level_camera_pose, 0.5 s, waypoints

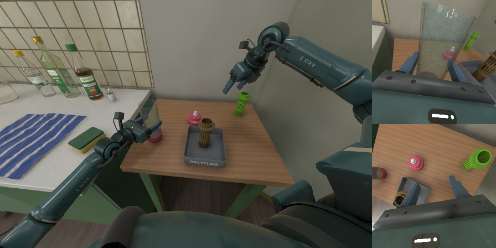R 199 234 499, -21 90 38, 87 -1 50, 72. L -151 357 437, 50 12 86, 86 -1 -50, 72. Base. Head -22 41. Camera 466, 0 66 76, 100 0 0
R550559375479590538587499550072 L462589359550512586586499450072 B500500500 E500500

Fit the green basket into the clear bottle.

R575565401485589543594499535072 L462589359550512586586499449066
